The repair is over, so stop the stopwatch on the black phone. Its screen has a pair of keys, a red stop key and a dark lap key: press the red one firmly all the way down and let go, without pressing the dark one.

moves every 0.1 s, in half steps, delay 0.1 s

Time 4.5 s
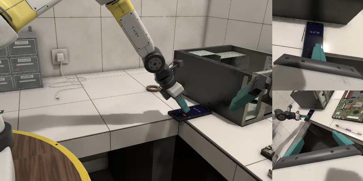C522 R564554344503566575590531469110e503446270 L556608456556581520534500406000e468485417

L497518500
L496516499
L497514498
L497514498499500502500
hold
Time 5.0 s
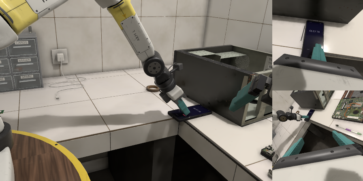C522 R564554344503566575590531469110e504447271 L556610456556580521534500406000e469486417

R498500499
L497510498
L497488498
L494462498499500502530
L486432495
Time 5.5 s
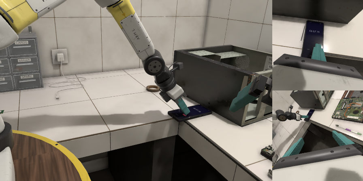C522 R564555344503566575590531469110e504447271 L556607456555581520534500406000e466484418

L475414489500500500540
L460412483500500500540
L450416481500500500540
L445428480500500500540
L450442481500502500540
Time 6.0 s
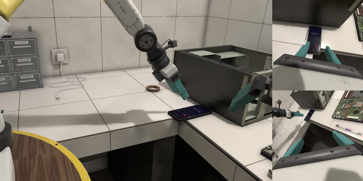C522 R564554344503566575590531469110e504447270 L545585453556581521535500406079e450467413

L462460484500502500530
L474474488
L486488492
hold
hold
